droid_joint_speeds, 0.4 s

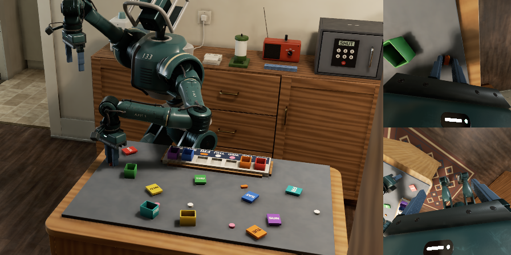R joints 132 4 -100 71 -48 98 -114, 415 31 296, 0 0 -100, 0 -100 0, 110. L joints 67 69 -62 107 84 -98 51, 422 350 28, -1 0 -100, 26 -97 0, 24. Torso joints 300. Base. Camera 1060 1808 905, -50 -75 -43, -84 54 3

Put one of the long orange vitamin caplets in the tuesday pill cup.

[0.00, 0.00, 0.00, 0.00, 0.00, 0.00, 0.00, 0.00, -0.01, 0.00, -0.01, 0.00, -0.01, 0.02, 0.00, 0.79, 0.000, 0.000, 0.000, 0.000]
